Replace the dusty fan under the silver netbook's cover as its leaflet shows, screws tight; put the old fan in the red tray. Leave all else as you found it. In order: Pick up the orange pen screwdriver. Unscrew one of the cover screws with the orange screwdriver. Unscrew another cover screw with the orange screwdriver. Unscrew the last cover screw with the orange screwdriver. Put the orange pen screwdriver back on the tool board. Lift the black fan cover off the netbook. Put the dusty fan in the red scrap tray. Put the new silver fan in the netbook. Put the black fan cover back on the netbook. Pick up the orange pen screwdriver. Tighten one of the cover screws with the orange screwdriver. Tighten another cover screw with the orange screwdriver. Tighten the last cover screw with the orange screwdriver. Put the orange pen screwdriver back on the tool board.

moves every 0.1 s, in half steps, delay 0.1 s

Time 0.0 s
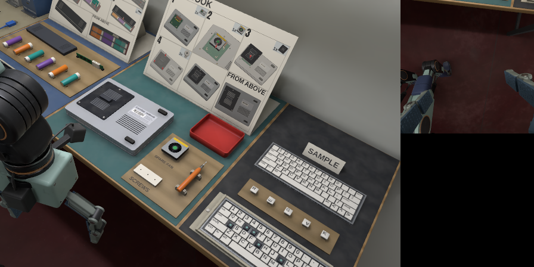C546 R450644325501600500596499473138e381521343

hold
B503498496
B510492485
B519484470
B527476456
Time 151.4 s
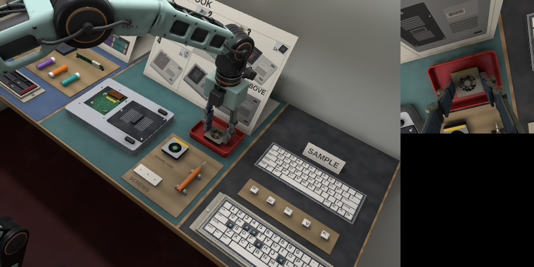C546 R528676419500600500580500440053e457572380

hold
hold
R500506500500500500510
hold
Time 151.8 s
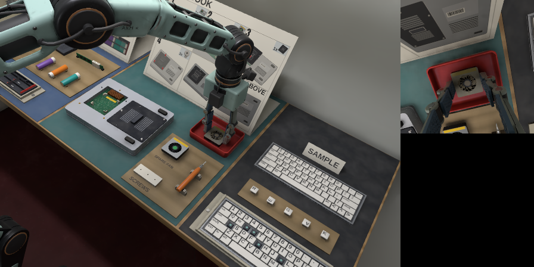C546 R528677419500600500580500440053e458572380

hold
hold
R500492500
R500480500
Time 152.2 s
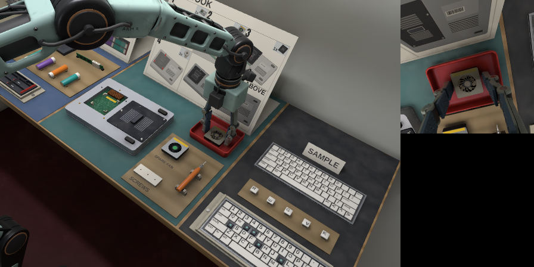C546 R528677419500600500580500440063e458572380

R494460497
R488440492
R465440480500500500503
R436464464
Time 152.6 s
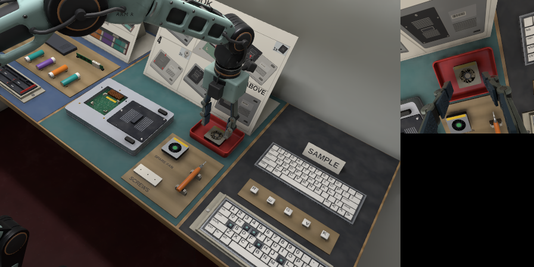C546 R526667418501600500580499440063e456566379

R416486450
R410494447
R416498450
R424506456
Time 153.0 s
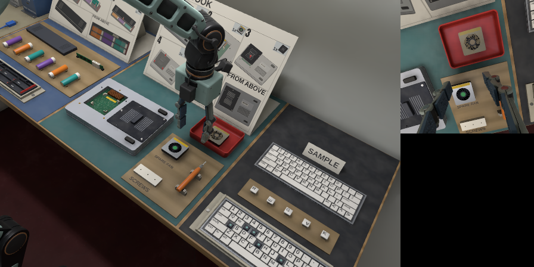C546 R508664408501600500580499440066e446545373

R445514470
R474522486
R493522495
R499512499
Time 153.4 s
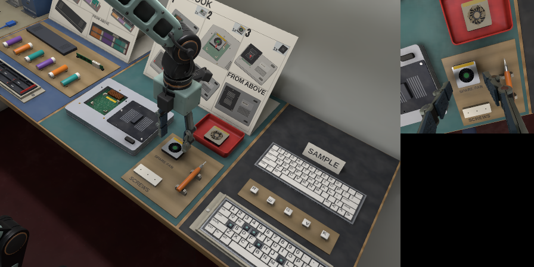C546 R498667402501600500580499440066e441538370

hold
hold
hold
hold
R501508501
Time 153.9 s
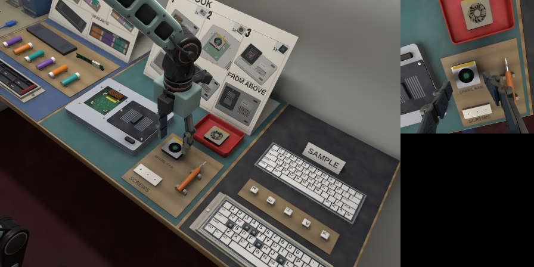C546 R498668402500600500580500440066e442539370

R503514506
R504522507
R504526507
R503522503
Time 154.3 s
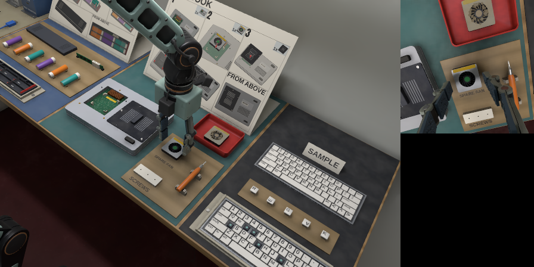C546 R499672403500600500580500440066e443541371

R501516501
hold
hold
R500500500500500500481
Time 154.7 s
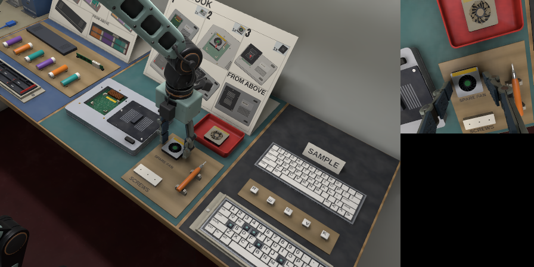C546 R499675404500600500580500440066e445543372

hold
hold
hold
R500498500
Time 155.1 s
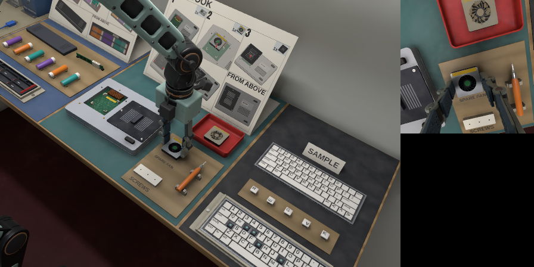C546 R499675404500600500580500440053e445543372

R500486500
R499472501
R490450507
R477440516
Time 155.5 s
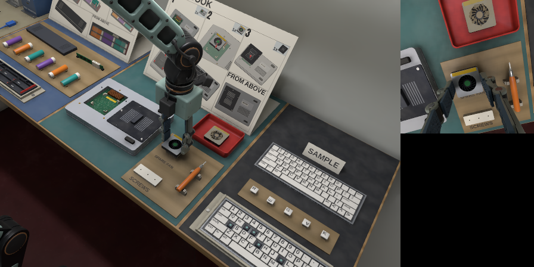C546 R499670404500600500580500440053e444542372

R452456536
R428482555500498500500
R418498562
R415500562499498501500
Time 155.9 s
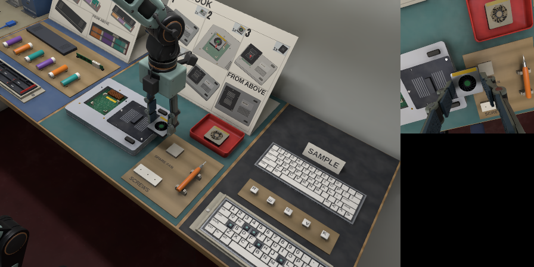C546 R487663413501600500581499441053e435534373

R417500560500498503500
R417500563501498501500
R417500563500498500500
R415502562500498500500
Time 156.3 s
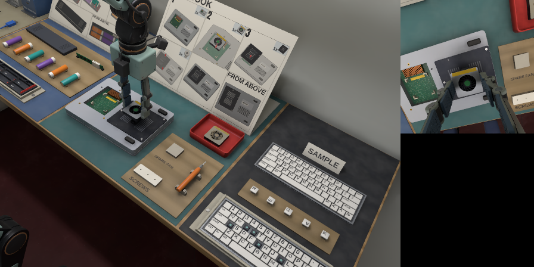C546 R468663427500600500581500442053e427532380

R418500562501498501500
R421502559501498501500
R432510550
R448522538500498500500
